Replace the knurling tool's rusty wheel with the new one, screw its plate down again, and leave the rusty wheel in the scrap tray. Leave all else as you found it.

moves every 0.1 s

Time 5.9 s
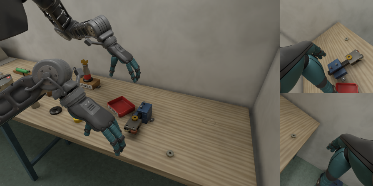C534 R478598338499600500592501460096t515488623i521606624m504606625r487607622e376584318 L485593421500600501408499540096t515512623i521394624m504394625r487393622e406562499

hold
B495500500
B482500500
B467500500
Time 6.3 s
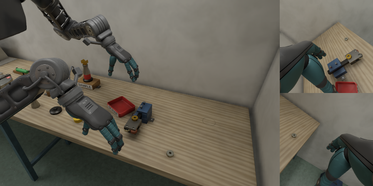C534 R475598340500600500592500460096t515488623i521606624m504606625r487607622e374584319 L482593423500600501408499540096t515512623i521394624m504394625r487393622e403562500

B460499500
B464499500
B479500500
hold
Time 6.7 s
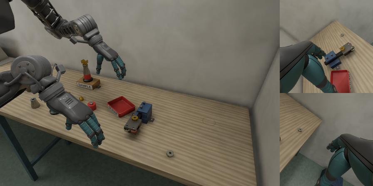C534 R462598345499600501592501460096t515488623i521606624m504606625r487607622e361584325 L469594428499600501408499540096t515512623i521394624m504394625r487393622e391562506

hold
hold
hold
hold
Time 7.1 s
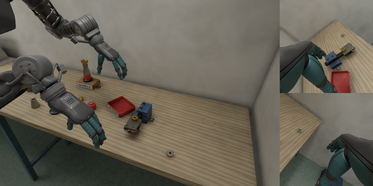C534 R463598344499600500592501460096t515488623i521606624m504606625r487607622e361584324 L470593428500600501408499540096t515512623i521394624m504394625r487393622e391562506

hold
hold
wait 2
Li501500500r500513502
Li502500500m501500500r501546492
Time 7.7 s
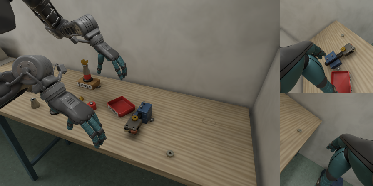C534 R463598344499600500592501460096t515488623i521606624m504606625r487607622e361584324 L470593428500600501408499540096t515512623i521394624m504394625r487396622e391562506

Li502500500m502500500r502561468
Lr502548450
Lr502520459
Lr501504479
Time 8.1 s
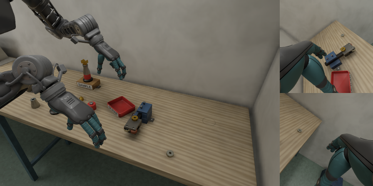C534 R463598344499600500592501460096t515488623i521606624m504606625r487607622e361584324 L470593428500600501408499540096t515512623i523394624m506394625r490460576e391562506

Lr501501493
Lt500498501i500503501m500502500r500499494
L504503495500503500500t500488501i500515501m500512500r500499496
L510508489500507500500t500489501
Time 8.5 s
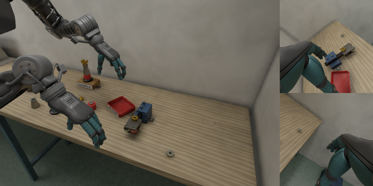C534 R463598344499600500592501460096t515488623i521606624m504606625r487607622e361584324 L471594427499600501409499541094t515508624i523400626m506398625r490460567e392562505

L517513483500511500500t500487500i501511500m500512500
L520516479500514500500t500488500i501510500m500512500
L521518478500515500500t500487500i500511500m500512500
L521518478499515500500t500486500i500511500m500512500
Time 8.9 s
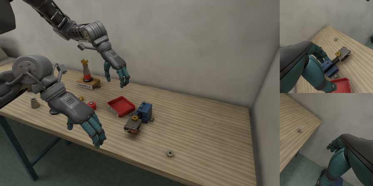C534 R463598344500600500592501460096t515488623i521606624m504606625r487607622e361584324 L478600419499600501418499557061t515492624i524417626m506415625r490460566e403564503

L520519478499515500500t500497500i500500499m500501500
L520519478499515499500t501483498i499507499m500508498r500500498
L521519478500515499500t500497500i500504500m500505500r500501500
L521519478500515500500r500500501
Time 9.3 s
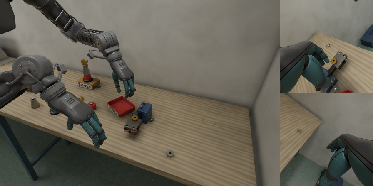C534 R463598344500600500592501460096t515488623i521606624m504606625r487607622e361584324 L486608410500600501431499573039t516478624i523425625m506423624r490460565e415565498

L520520479499515500500r500500501
L519521479499515500500
L518523481500515500500
L518523481500515499500
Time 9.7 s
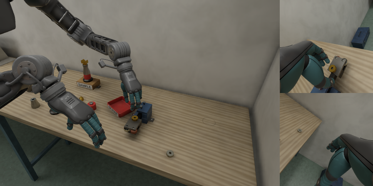C534 R463598344499600500592501460096t515488623i521606624m504606625r487607622e361584324 L494617401500600501449499586042t515482624i524425625m506424625r490460566e425567490

L514522485499513499500
L509520490499510500500t500498500i500501500m501502500
L504514496500506500500t500496500i500502500r500500499
Lt500499500i500501500r500500499
